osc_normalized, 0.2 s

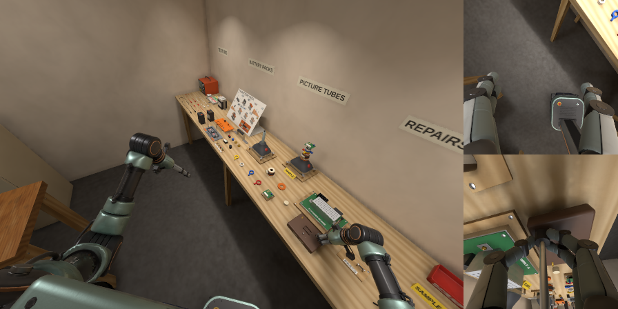R 483 -365 53, 29 16 -94, -48 88 0, 15, tips 0 -16 144, 12 17 146, -12 16 146. L 538 366 303, 31 2 -95, -1 -100 -3, 126, tips 0 75 145, 12 -74 147, -12 -74 147. Base. Head 11 43. Camera 135 15 853, 71 13 -69, 18 -98 0

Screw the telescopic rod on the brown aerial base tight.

[-0.005, 0.002, 0.001, 0.000, 0.000, -0.552, 1.00, 0.000, -0.007, 0.003, 0.000, 0.007, 0.007, 0.000, 0.000, 0.000, 0.000, 0.000, 0.000, 0.000, 0.000, 0.000, -1.00, 0.000, 0.000, 0.000, 0.000, 0.000, 0.000, 0.000, 0.000, 0.000, 0.000, 0.000, 0.000, 0.000, 0.000]
